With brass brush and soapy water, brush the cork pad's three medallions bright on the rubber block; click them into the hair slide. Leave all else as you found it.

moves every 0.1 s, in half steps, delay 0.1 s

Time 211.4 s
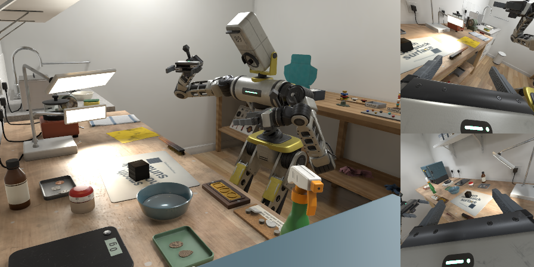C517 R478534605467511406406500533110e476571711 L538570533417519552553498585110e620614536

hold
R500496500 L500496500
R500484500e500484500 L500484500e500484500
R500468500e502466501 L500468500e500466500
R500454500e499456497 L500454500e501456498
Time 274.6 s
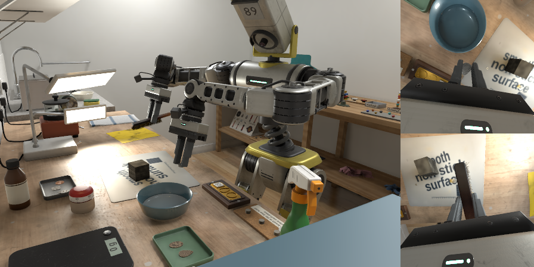C517 R455574537476596483441499581024e467542616 L483588465475594477433500574021e549536431

L441500546501536501500
L440500544501536501500
L442500543500536500500
L443500544500536500500
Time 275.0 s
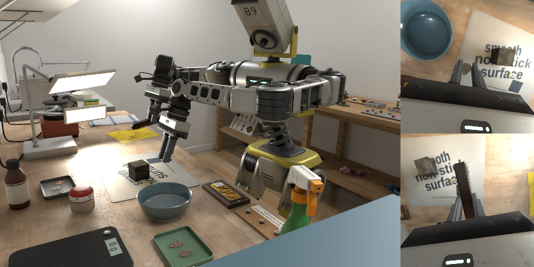C517 R455574537476596483441499581024e467542616 L470588475470594485455500589021e541537439

L444500546501536501500
L446502544501536501500
L447506543500536500500
L447512543500534500500
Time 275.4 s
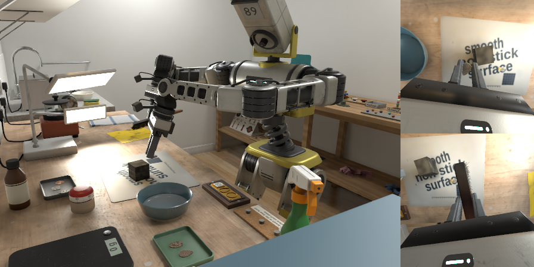C517 R455574537476596483441499581024e467542616 L458588485467594494481500598021e534538448

L452522539500532503500
L462532532500528503500
L479534516500516500500
L494528505
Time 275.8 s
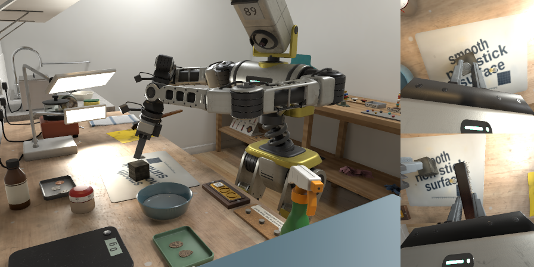C517 R455574537476596483441499581024e467542616 L448594493466594501503500600021e530541457

L500518500
L501508499
hold
hold
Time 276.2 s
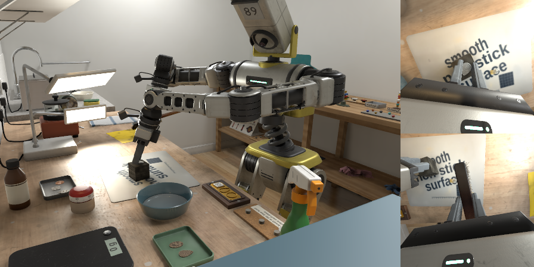C517 R455574537476596483441499581024e467542616 L448597493466594501503500600021e530543457

L500502500
L500502500500500500513
hold
hold
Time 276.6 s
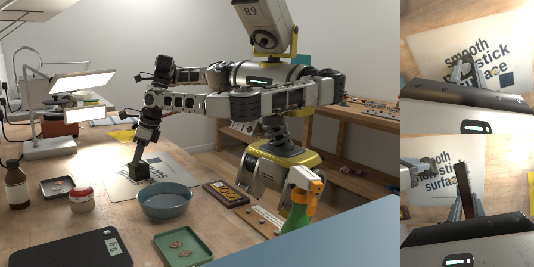C517 R455574537476596483441499581024e467542616 L448597493466594501503500600034e530543457

hold
L500496500
L506478497
L520462492
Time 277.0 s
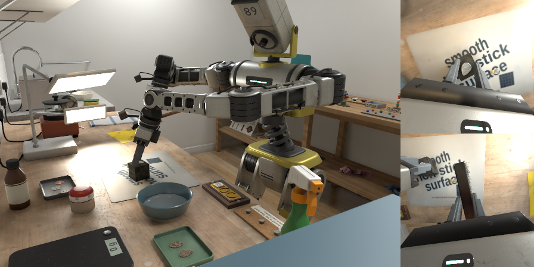C517 R455574537476596483441499581024e467542616 L448596493466594501503500600034e530542456

L556462484500498500500
R502500496 L587472474500496497500
R507502472501496499500 L602478469500496497500
R515506445504490496500 L605480469500496497500
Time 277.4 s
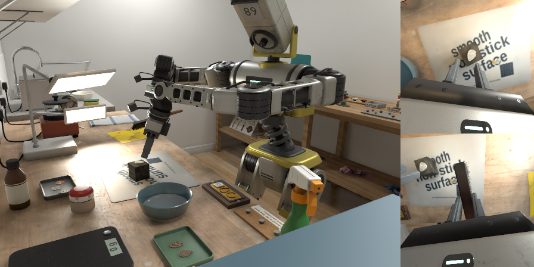C517 R455575536476596483441499581024e465543613 L462589488467594500501500600034e539538442

R520508422506486495500 L603480468500496497500
R525510406507484496500 L603478468500496497500
R527510399507484496500e467504387 L606478468502496496500
R527510399506482495500e476482394 L606478468502496496500
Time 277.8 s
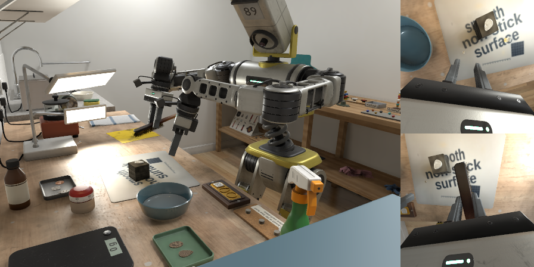C517 R460577519482597486433498574024e457547590 L484584482467595500499500600034e553536428

R526510401506482495500e485476400 L605478469499496496500e576480452
R527510402506482495500e495488396 L605478469499496496500
R525508403506482495500e503496400 L603478468
R526508401506482495500 L601478468500496497500
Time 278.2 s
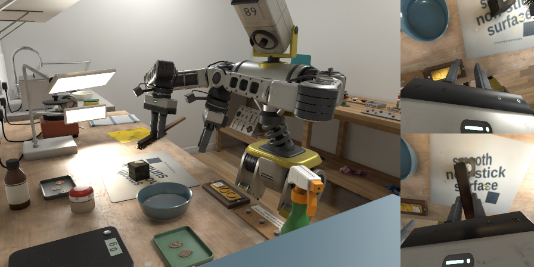C517 R466579497488599489423497564024e456544568 L507579475469595499496500600034e571532418

R526510401506482495500 L590482474500496497500
R526510401506484495500 L572488480500498497500
R524508402506484495500 L542494489500498497500
R523506400506482495500
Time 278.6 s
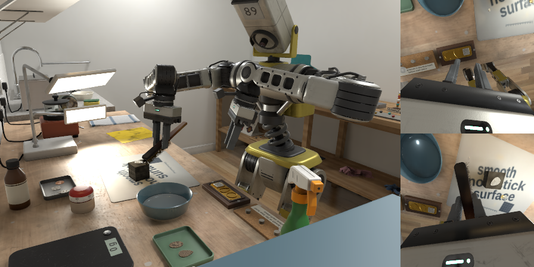C517 R471581476493600494416497554024e462542545 L524576470470595498494500600034e585531414

R523508400506482495500
R524510402506482495500
R522514409504482496500
R518522419504484496500
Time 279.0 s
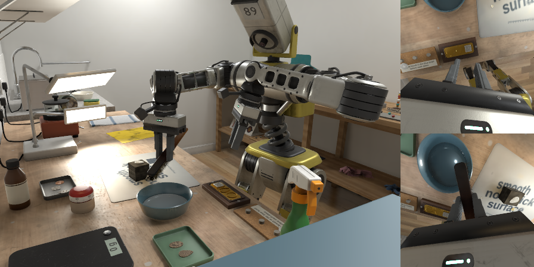C517 R477583454498600499409499542024e476539524 L525576470471596498493500600034e585531414

R509540445502490496500
R504562475
R499568496
R500558500500500500500
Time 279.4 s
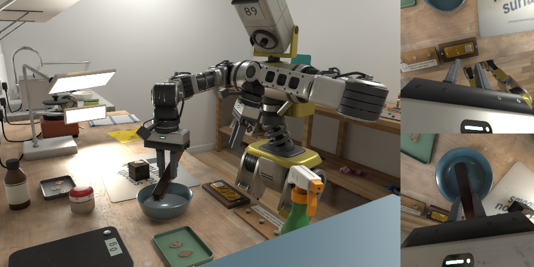C517 R479593445500600500407500536024e484542517 L525576470471596498493500600034e585531414

R500536500
hold
hold
hold
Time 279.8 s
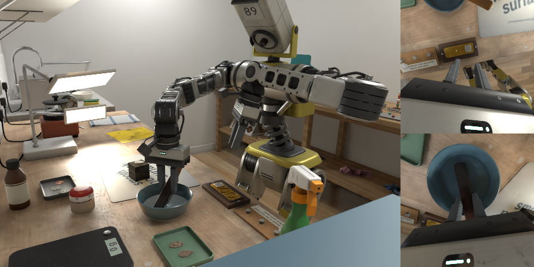C517 R479599445500600500407500536024e485545516 L525576470471596498493500600034e585531414

R500478500
R500456500
R500436500
R497430506
